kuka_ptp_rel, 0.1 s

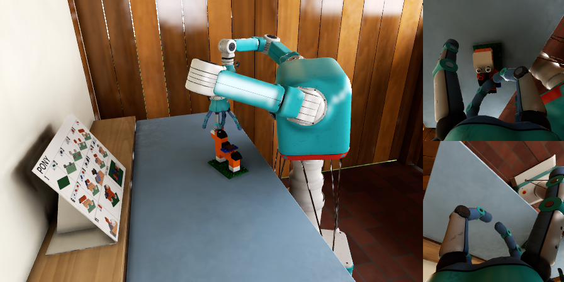R joints 81 88 -59 120 105 -94 -55, 396 -345 199, 1 0 -100, -29 96 -1, 11, tips 0 -13 111, 96 0 108, 0 12 111, -92 0 112. L joints 111 45 -87 117 -71 76 -6, 356 76 157, -4 0 -100, -12 -99 0, 4, tips 0 8 112, 76 0 122, 0 -9 112, -76 0 122. Torso joints 305. Base. Camera 126 1216 651, 21 -88 -43, -98 -21 -5

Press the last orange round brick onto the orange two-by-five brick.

R: GRIP(11.7)
L: PTP_REL {A1 0.06, A2 -0.05, A3 -0.05, A4 -0.13, A5 0.02, A6 0.19, A7 -0.04}
L: GRIP(0.0)
